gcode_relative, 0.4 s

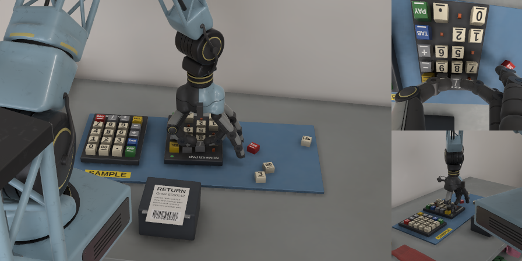R 657 -37 47, 1 -4 -100, 39 -92 4, 15, tips 0 -22 158, 30 95 176, 0 16 161, -30 95 176. Camera -520 -524 998, 75 32 -58, 41 -91 3

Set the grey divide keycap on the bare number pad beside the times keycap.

G91 G1 X0.4 Y-0.1 Z-0.7 A0.0 B0.0 C0.0 S17.5
M100 (thumb) 0.0 -8.9 3.9
M100 (middle) 0.0 12.6 6.1
